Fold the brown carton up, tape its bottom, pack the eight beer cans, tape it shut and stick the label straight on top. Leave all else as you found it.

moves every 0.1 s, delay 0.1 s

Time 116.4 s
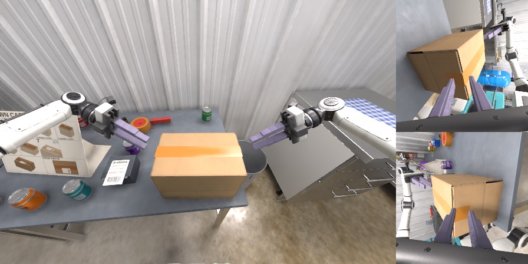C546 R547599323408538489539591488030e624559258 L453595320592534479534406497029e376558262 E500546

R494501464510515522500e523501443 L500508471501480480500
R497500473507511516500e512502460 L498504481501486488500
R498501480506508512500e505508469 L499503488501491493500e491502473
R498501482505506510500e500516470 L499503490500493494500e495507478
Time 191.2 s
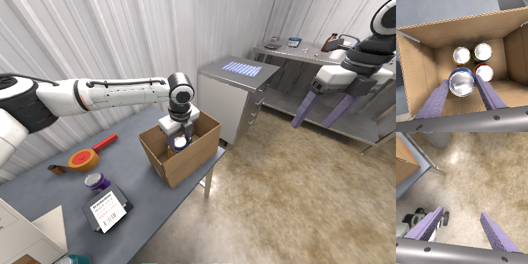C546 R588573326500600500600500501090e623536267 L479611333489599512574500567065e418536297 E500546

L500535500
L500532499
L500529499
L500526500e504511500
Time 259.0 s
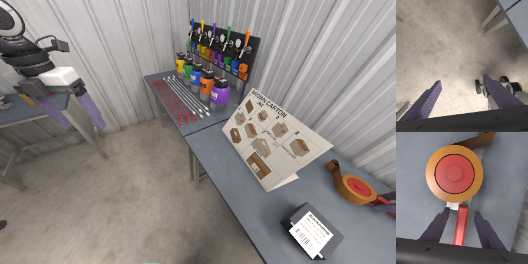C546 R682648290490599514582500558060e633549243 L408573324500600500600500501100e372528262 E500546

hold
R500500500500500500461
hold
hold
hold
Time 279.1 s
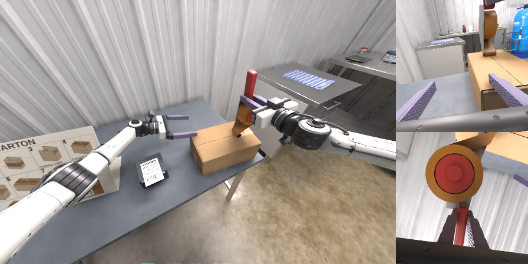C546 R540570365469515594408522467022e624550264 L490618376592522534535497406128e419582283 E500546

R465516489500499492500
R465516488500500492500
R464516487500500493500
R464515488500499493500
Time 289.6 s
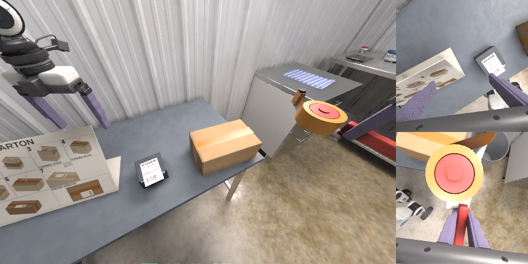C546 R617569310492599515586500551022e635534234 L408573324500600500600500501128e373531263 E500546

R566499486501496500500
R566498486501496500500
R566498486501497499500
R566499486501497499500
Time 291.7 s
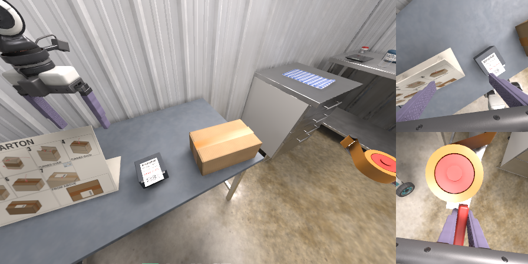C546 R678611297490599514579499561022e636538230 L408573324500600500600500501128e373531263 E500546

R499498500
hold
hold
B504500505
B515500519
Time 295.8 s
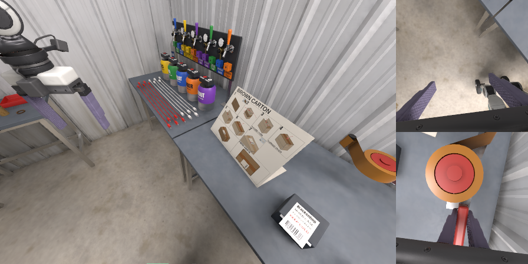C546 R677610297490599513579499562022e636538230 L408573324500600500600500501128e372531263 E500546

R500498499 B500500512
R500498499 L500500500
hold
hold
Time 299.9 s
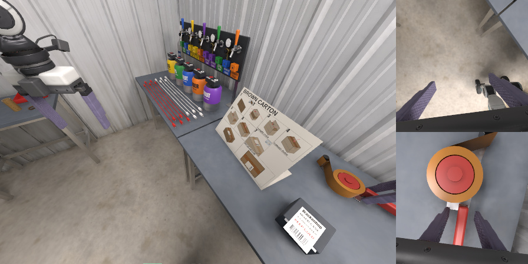C546 R676646298489599513579500561060e634548240 L408573324500600500600500501128e373531263 E500546

R483437506496509500500
R476438508494511501500
R473439510494513501500
R472439510494514501500
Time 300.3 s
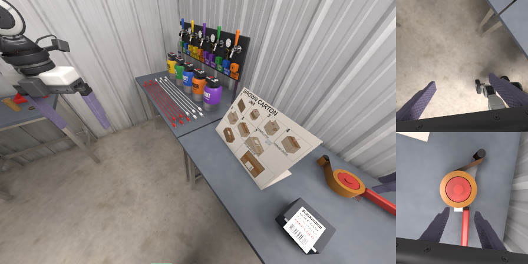C546 R668619301491599509587504549060e636538231 L408573324500600500600500501128e373531263 E500546

R468441511494513501500
R463445512494513501500
R457451514495512501500
R451457516496511500500
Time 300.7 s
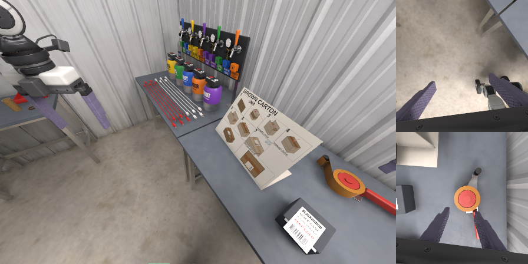C546 R654594306492600503595506530060e636537234 L408573324500600500600500501128e373531263 E500546

R445465517496510499500e497496520 Le501500500
R441472518497509499500e494496522
R438479519499508499500e494498525
R436486519499507499500e491498528
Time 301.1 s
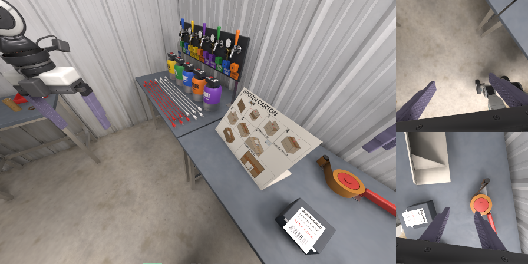C546 R630580313495600500599505515060e634536243 L408573324500600500600500501128e373532263 E500546

R436489519500507499500
R436489518500507498500
R435489518500506498500
R438490518500506499500e480489537
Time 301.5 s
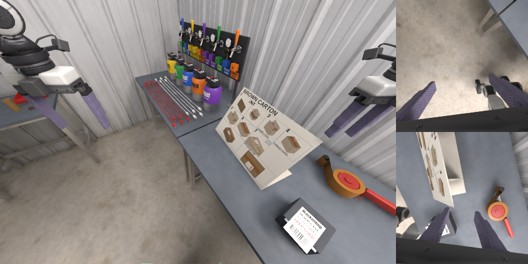C546 R602575321499600500600501505060e628534259 L408573324500600500600500501128e373532264 E500546

R460494511500504500500e487488522
hold
R500501500
hold
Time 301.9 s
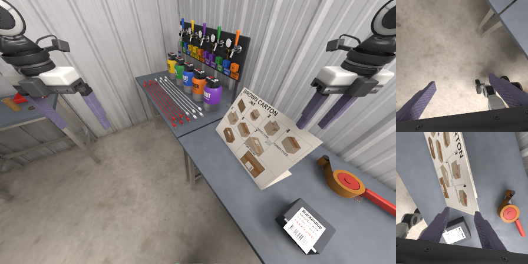C546 R588573325500600500600500501060e624532265 L408573324500600500600500501128e373532263 E500546

hold
hold
hold
R501501501
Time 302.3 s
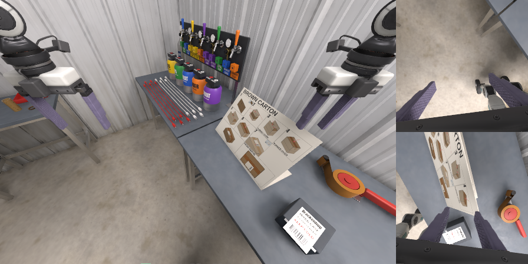C546 R588573325500600500600500501060e624532264 L408573324500600500600500501128e373532263 E500546

hold
hold
hold
B497500500
B487500500
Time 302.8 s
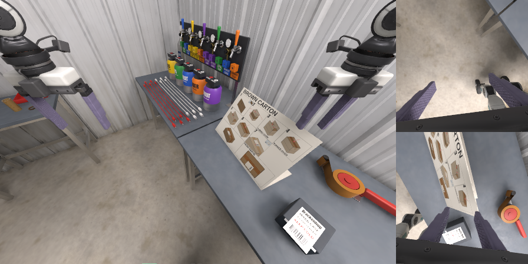C546 R588573325500600500600500501060e624532264 L408573324500600500600500501128e373532263 E500546

R500499499 B472500500
B457500499
B448500499
B444500500
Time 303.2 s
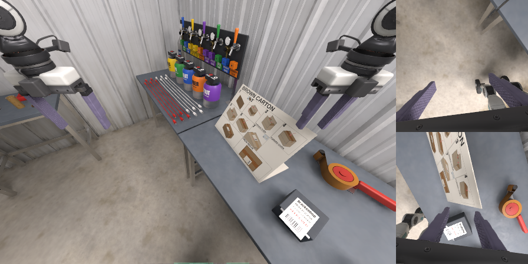C546 R588573325500600500600500501060e624532265 L408573324500600500600500501128e373532264 E500546

B446500500
B453500500
B464500499
B479500500
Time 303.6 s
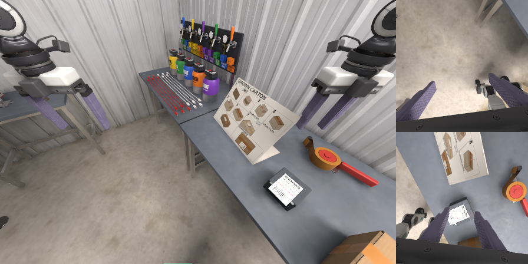C546 R588573325500600501600500501060e624532265 L408573324500600501600500501128e373532264 E500546

B494500498
B501500488
B502500472
R502500499 L502499500 B501500457
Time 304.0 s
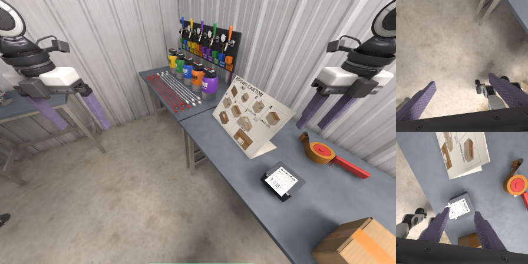C546 R588573325500600500600500501060e625532262 L408573324500600500600500501128e374532265 E500546

B500500445
R501500499 L501500501 B499500437
B499500432
B499500431
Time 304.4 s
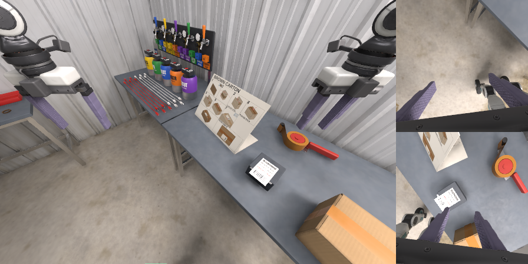C546 R588573325500600500600500501060e624532264 L408573325500600500600500501128e373532264 E500546

R501500500 B500500434
L500500500 B500500442
B500500454
R499500500 B500500468
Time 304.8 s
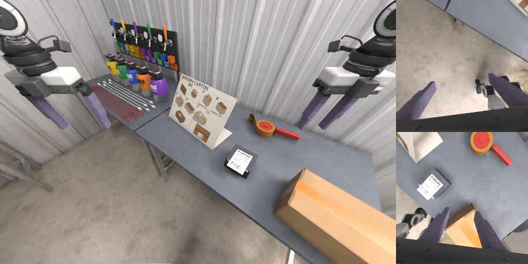C546 R589573325499600500600501501060e625532262 L408573325500600500600500501128e374532266 E500546

R498500500 L499500499 B500500483
R498500501 L498500499
hold
hold
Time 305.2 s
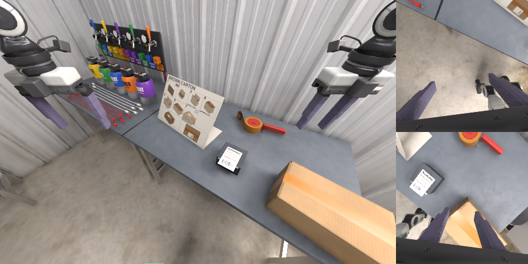C546 R588573325499600500600500501060e624532264 L408573324499600500600501501128e373532263 E500546

R500500500
hold
hold
L526511499503494495460
L552522497505489490460
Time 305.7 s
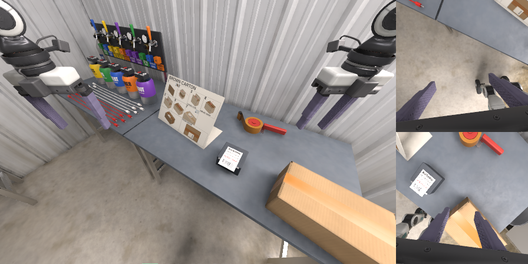C546 R588573325500600500600500501060e624532264 L412575324502600502600497504128e373533263 E500546

L563526496506487488460
L563526497507486488460
L563526497507486488467e503512504
L563526497506487487500e504510506
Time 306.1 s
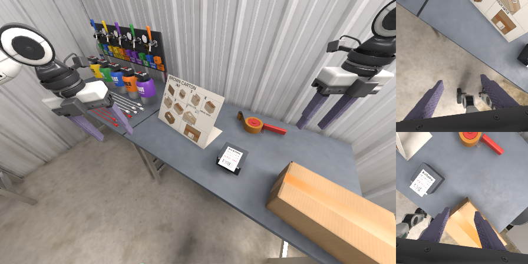C546 R588573325500600500600500501060e624532264 L435585323515598512596482521088e373539265 E500546

L563525498506487487500e506513509
L562525498507486487500
L562524498507486487500
L562524497507487487500
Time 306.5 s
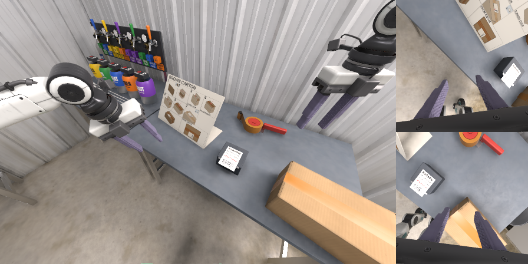C546 R588572325500600500600500501060e624532265 L462595322529592526585463537067e378545271 E500546

L562525497507487487500
L562525498507487487500
L562524498506487488500
L561523498507486488500
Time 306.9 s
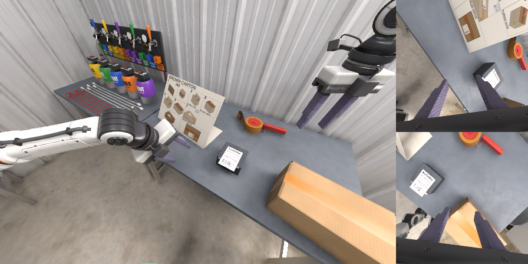C546 R588572325500600500600500501060e624532265 L492607321539582543566443549067e392559280 E500546

L561524498507486487500e549543511
L560524497507486487500e553544504
L560523498507487488500e557550494
L556522498507488489500e557557479
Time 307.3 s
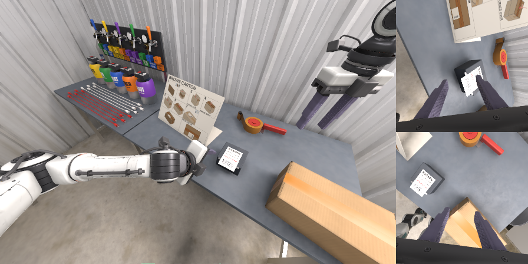C546 R588573325500600500600500501060e624532264 L515617320542571556547430554067e415579282 E500546

L535513498505492493500e536540479
L512504499
L501500501501499499500
hold
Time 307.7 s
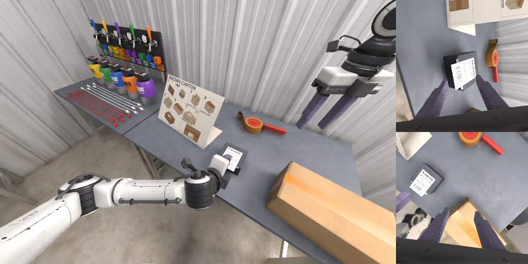C546 R588573325500600500600500501060e624532265 L527622320542565564535424554067e425589277 E500546

hold
L504506506e503506495
L507512510e508511490
L507513511e508509492
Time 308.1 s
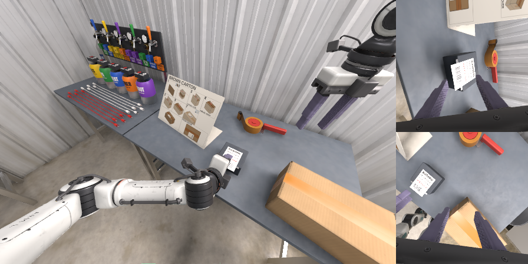C546 R588573325500600500600500501060e624532264 L528624322542564564535424554067e426592275 E500546

L507510510
L506509510
L506509509
L504505505
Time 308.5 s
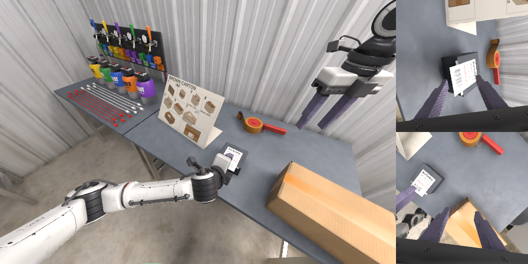C546 R588573325500600500600500501060e624532264 L531628326542564564535423554067e429593274 E500546

hold
hold
L500500500500500500460
L500500500500500500460
L500500500500500500460
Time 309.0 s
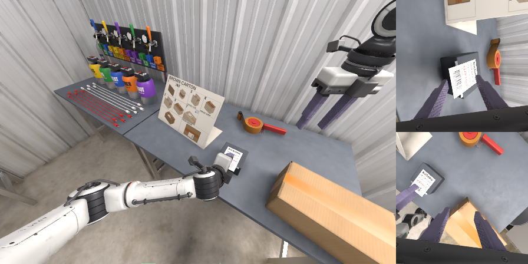C546 R588573325500600500600500501060e624532264 L532629327542564564535423554067e429593274 E500546

hold
L500500501500500500460
L502499504501500500472
L501501501
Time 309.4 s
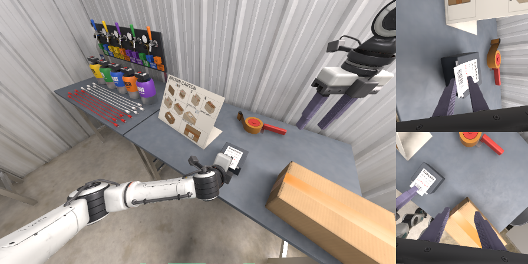C546 R588573325500600500600500501060e624532264 L531629327541565564535424554027e429593274 E500546

hold
hold
hold
L498504497
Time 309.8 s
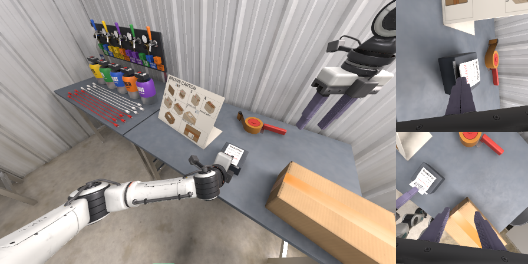C546 R588573325500600500600500501060e624532264 L532628327542563565534422553000e429593274 E500546

L495501494
L493496490
L493492489
L494486491e495496503
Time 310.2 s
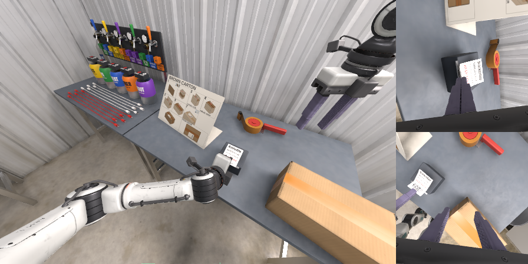C546 R588573325500600500600500501060e624532264 L529625324542564565535423554000e428593274 E500546

L495474493e498492508
L496460494e502489512
L498455496e506487514
L498454497e508485515
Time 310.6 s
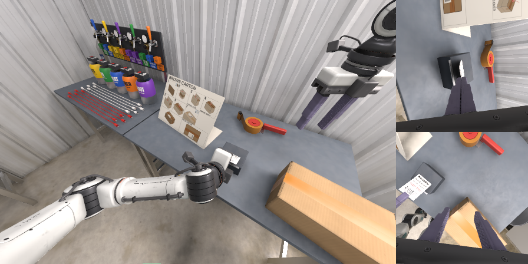C546 R588573325500600500600500501060e624532264 L528609321542564564535423554000e428589278 E500546

L498453497e510484515
L498456497e511485514
L499473498e508490509
hold
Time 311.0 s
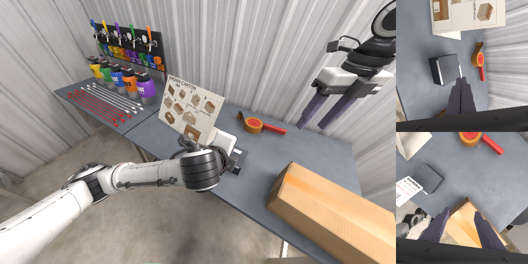C546 R588573325500600500600500501060e624532264 L527594320542564564535424554000e432583284 E500546

hold
hold
hold
hold
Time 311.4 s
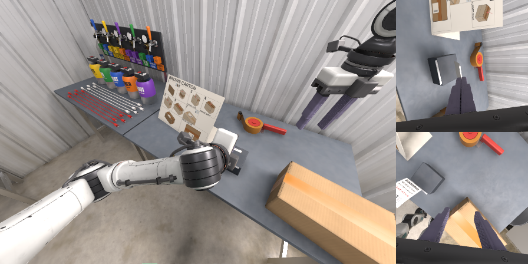C546 R588573325500600500600500501060e624532264 L527594320541564564535423554000e432583284 E500546

hold
L500501501
hold
hold
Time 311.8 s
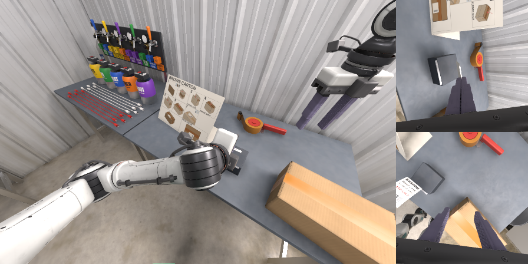C546 R588573325500600500600500501060e624532264 L527594320541564564535423554000e432583284 E500546

hold
R504500478505509508460 L515499497500514500500
R508501457511517516460 L531498493500528500500
R512505449513519518460 L536498490500533500500e487485509
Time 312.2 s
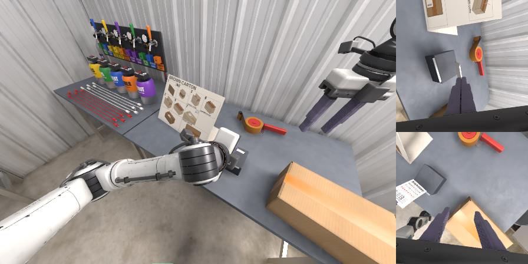C546 R590573316489599509599512489049e632534249 L534594319553565555545424546000e430581284 E500546

R510512453511518517460 L535499489500534500500
R505528466507513514472 L533500491499535500500
R503544479504508509500 L533500490499535499500
R502554490502504504500 L533500490500535499500
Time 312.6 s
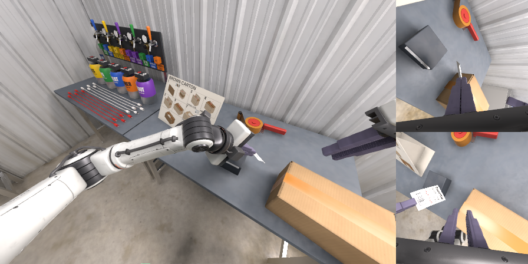C546 R593585302473593525590533473007e636534215 L548594315573565521562424518000e429574290 E500546

R501554497 L532500490500535500500
R500535499 L531499490500535500500
L529498490500533499500
R500501500 L519498492500522499500
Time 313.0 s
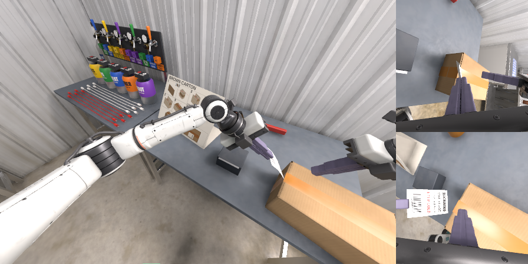C546 R593600300473593526590534472000e636533212 L563594310574564479562423483000e445567293 E500546

hold
hold
R500499500
hold
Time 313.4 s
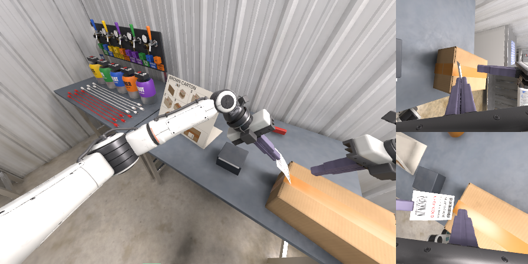C546 R593600301473593526590534472000e636533212 L564593310573564477562424481000e449566293 E500546

hold
B500500497
B500500486
B500500470
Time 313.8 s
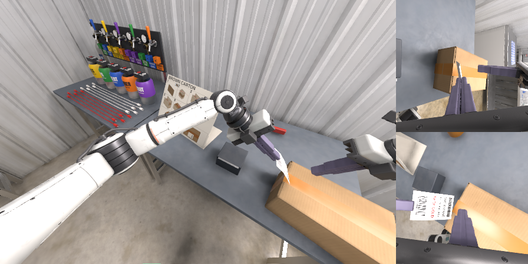C546 R593600301473593526590534472000e636533212 L564594310573564477562424481000e449566293 E500546

R501500499 L501500499500501500500 B500500454
Re501504497 L502500499 B500500443
R501500499 B500500435
B500500432
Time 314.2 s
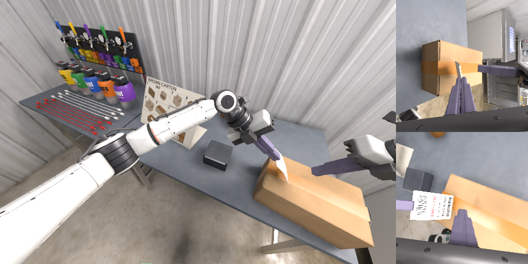C546 R593600300473593526590534472000e636534212 L564594310573564476561423481000e449566293 E500546

B500500433
B500500440
B500500451
B500500465
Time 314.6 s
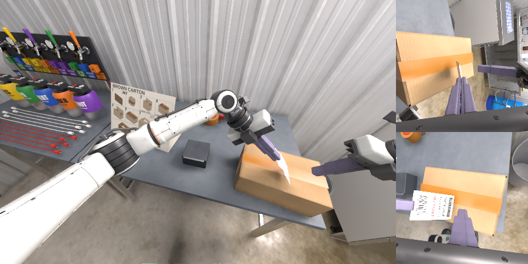C546 R593600300473593526590534472000e635534214 L564594310573565476562424480000e448566293 E500546

B500500481
R499500501
L498500501
R499500501
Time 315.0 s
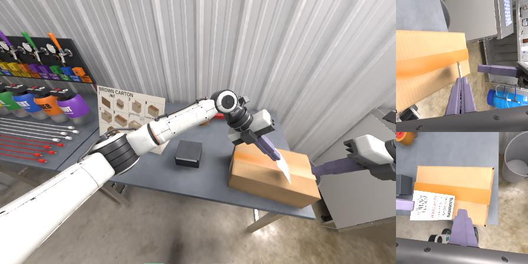C546 R593600300473593526590534472000e636534212 L564594310573565476561424480000e449566293 E500546

hold
hold
R492503503 L505510498501499500500
R485507507 L508521497502497499500
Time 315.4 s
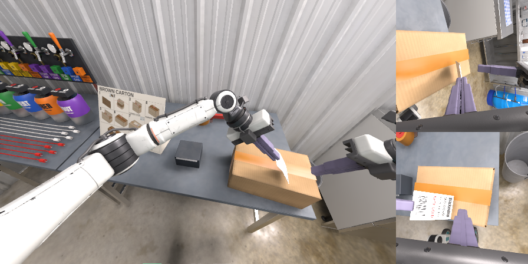C546 R591601302473593526590534472000e636534213 L565597310573565478562424480000e449566293 E500546

R483510508 L504524498
R485512506 L497521501501498499500
R486514505 L493519503501499500500
R487515504 L491517503
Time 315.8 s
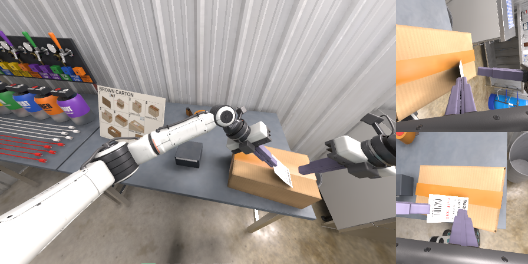C546 R585606304473593525590534472000e636535220 L564605310574564481561423481000e447572291 E500546

R487515504 L492516503
R488516503 L493515502
R491516503 L494514502
R493515502 L495513502
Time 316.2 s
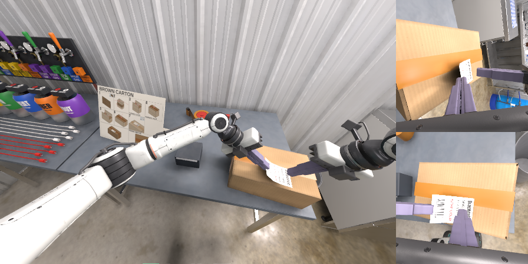C546 R580613305473593526590534472000e636537225 L561612311574564481561423481000e445575289 E500546

R495513502 L497512501
R497511501 L497510501
R498510500 L498506500
R500509500
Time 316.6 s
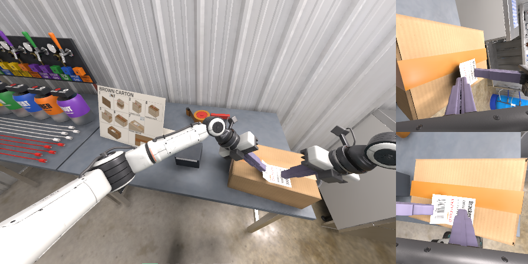C546 R578618306473593526590534472000e636538227 L560615311575564481561423481000e444577288 E500546

R500506500
R501504500
hold
hold
